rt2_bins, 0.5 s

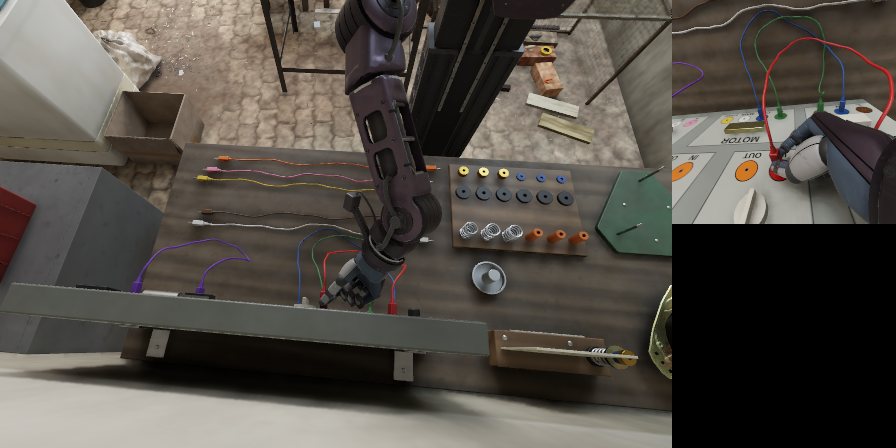R 684 -346 216, 66 -72 -24, -6 26 -96, 0, tips 13 30 104, 14 48 106, 5 38 53, -8 36 47, -19 35 42. Base. Camera 752 -312 739, -36 -6 -93, -9 100 -3

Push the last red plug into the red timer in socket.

0 128 128 128 128 128 128 255 128 128 128 128 128 128 128 128 128 128 128 128 128 128 128 128 128 128
